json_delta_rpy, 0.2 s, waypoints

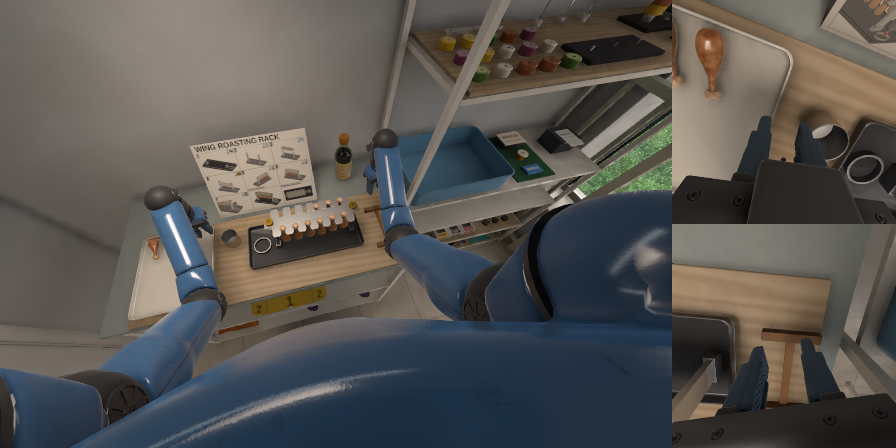R 602 -298 133, 0 0 -100, 27 -96 0, 36. L 578 352 112, 9 0 -100, 16 -99 1, 28. Base. Head -14 60. Camera 95 -16 824, 49 -12 -87, -24 -97 0

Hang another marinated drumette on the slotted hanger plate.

{"right": {"position": {"x": 0.3, "y": 0.1, "z": -0.1}}, "left": {"position": {"x": -2.3, "y": 59.6, "z": -24.5}, "rotation": {"roll": 0.3, "pitch": 3.0, "yaw": 1.0}}, "base": {"forward": 0.0, "left": 0.1, "turn_left": 0.0}}
